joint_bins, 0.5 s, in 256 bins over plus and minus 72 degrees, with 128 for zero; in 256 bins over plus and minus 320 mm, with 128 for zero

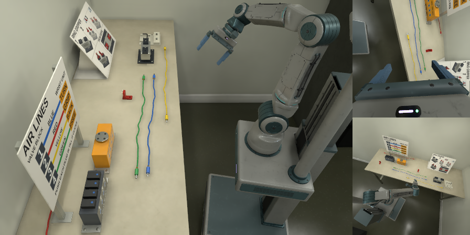R joints 2 -9 -53 117 32 65 15, 352 -240 290, 54 26 -80, 82 5 57, 110. Torso joints 480. Base. Camera 361 852 976, 8 -70 -71, -99 -15 4

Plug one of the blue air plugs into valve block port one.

116 154 162 119 119 116 61 255 128 128 128 128
